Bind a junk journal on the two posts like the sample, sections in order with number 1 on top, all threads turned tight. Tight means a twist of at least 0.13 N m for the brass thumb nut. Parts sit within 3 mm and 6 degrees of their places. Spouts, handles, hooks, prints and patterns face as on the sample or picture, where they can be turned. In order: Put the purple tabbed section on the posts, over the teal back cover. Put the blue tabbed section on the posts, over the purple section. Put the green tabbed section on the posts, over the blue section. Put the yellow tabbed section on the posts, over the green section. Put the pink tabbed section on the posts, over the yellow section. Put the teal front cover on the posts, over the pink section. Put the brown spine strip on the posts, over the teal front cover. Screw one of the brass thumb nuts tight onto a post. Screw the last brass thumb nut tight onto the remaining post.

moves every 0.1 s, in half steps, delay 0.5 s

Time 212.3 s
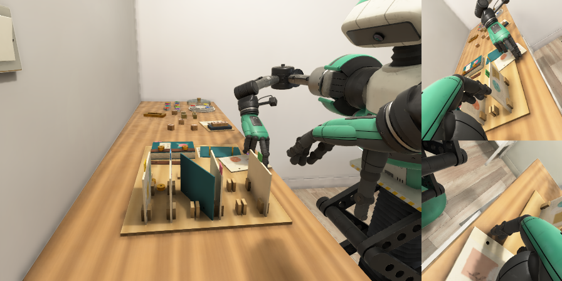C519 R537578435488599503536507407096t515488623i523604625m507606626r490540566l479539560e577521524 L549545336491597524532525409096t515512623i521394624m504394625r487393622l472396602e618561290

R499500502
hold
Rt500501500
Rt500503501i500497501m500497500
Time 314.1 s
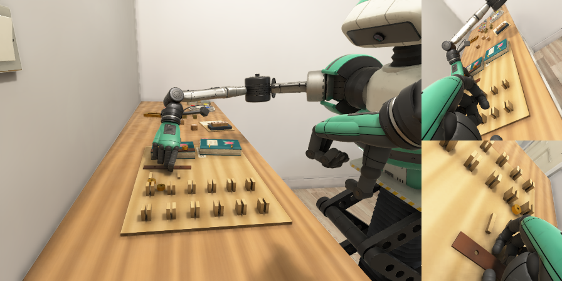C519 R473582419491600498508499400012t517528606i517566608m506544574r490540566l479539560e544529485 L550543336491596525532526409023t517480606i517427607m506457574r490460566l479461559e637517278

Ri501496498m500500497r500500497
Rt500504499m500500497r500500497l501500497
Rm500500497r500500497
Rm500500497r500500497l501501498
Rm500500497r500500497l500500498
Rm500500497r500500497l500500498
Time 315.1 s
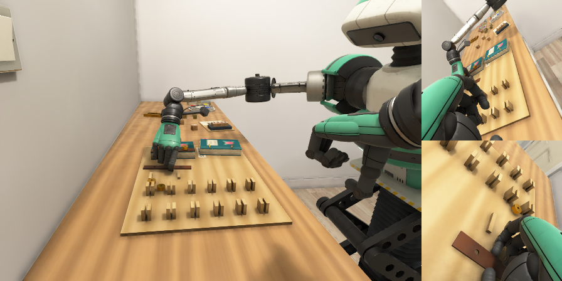C519 R473582419491600499508499400009t518530606i518564607m506544569r490540562l479539556e544529485 L550543336491596525532526409023t517480606i517427607m506457574r490460566l479461559e637517278

R500476500t500503498m500501499r499501499l500501499
R503464500
R506458505
R511452508
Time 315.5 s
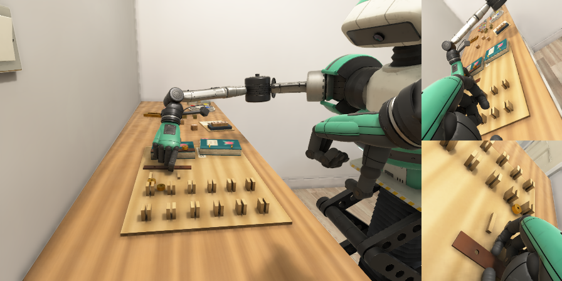C519 R473582419490600499508499400009t518530606i518564607m506544566r491540559l479540554e544529485 L550543336491596525532526409023t517480606i517427607m506457574r490460566l479461559e637517278

R524454518
R541460531
R558472546500502500500e537484576
R572482554e551486584
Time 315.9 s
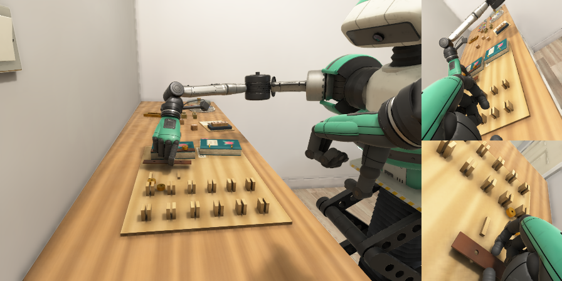C519 R473577420490600499508499400009t518530606i518564608m506545564r490541558l478541552e544527486 L550543336491596525532526409023t517480606i517427607m506457574r490460566l479461559e637517278

R578492559501502498500e560494583
R581492562e566496578
R581498562e571500572
R577496561500502497500e574496564
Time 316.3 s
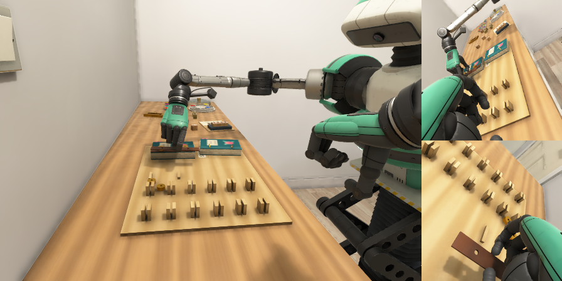C519 R478568424490600499508500400009t518530606i518564608m506545564r490542557l478541552e547524494 L550544336491596525532527409023t517480606i517427607m506457574r490460566l479461559e637517278

R573502556
R564508548
R546516535
R525526519
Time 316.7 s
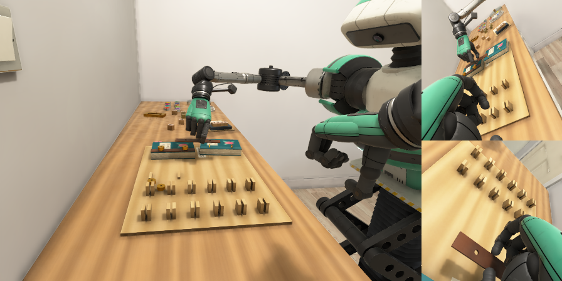C519 R496566438489599500506500400009t518530606i518564608m506545564r490542557l478541552e560522512 L550544336491596525532527409023t517480606i517427607m506457574r490460566l479461559e637517278

R510524507
R502514501
R500502500500502500500
hold
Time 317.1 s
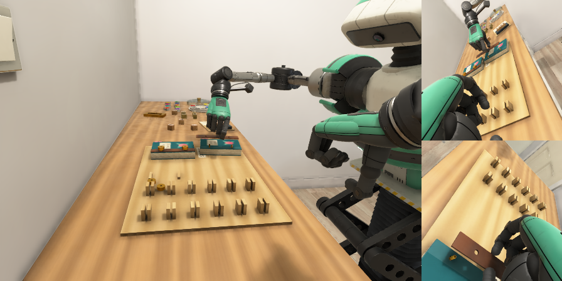C519 R510566448490599499505500400009t518530606i518564608m506545564r490542557l478541552e576522524 L550543336491596525532526409023t517480606i517427607m506457574r490460566l479461559e637517278

R500498500
R500504500498500499500
R500510500497502498500
R500512500495502496500
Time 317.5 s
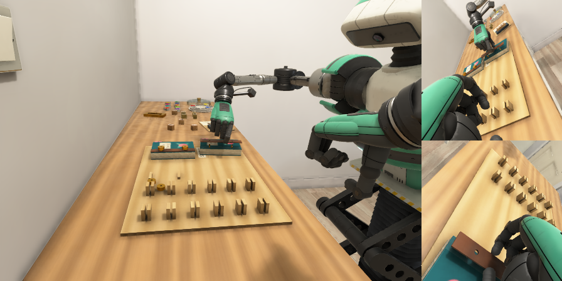C519 R513571451491600499505500400009t518530606i518564608m506545564r490542557l478541552e579522526 L550543336491596525532526409023t517480606i517427607m506457574r490460566l479461559e637517278

R500512500
R500510500
R500508500
R500506500
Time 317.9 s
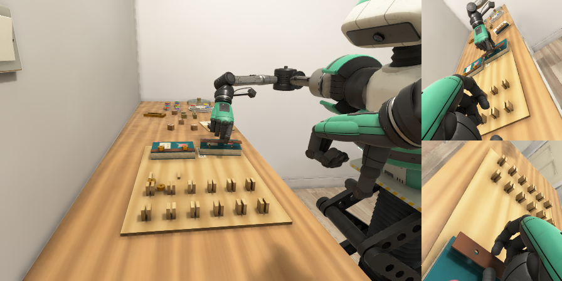C519 R513571451491600499505499400009t518530606i518564608m506545564r490542557l478541552e580523526 L550543336491596525532526409023t517480606i517427607m506457574r490460566l479461559e637517278

hold
hold
hold
R500504500t500502499i500498499
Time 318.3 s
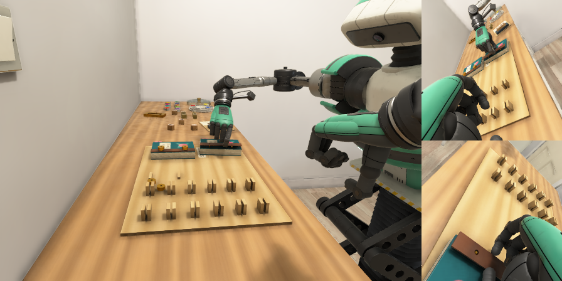C519 R513574451492600497504497400009t518530606i518564608m506545564r490542557l478541552e580523526 L550543336491596525532526409023t517480606i517427607m506457574r490460566l479461559e637517278

R500508500t499500500i500499500
Rt500499500i500501500
Rt500498500i500502500
Rt500497500i500503500
R501496498t499492500i499508500m500499505r500498503l500499503
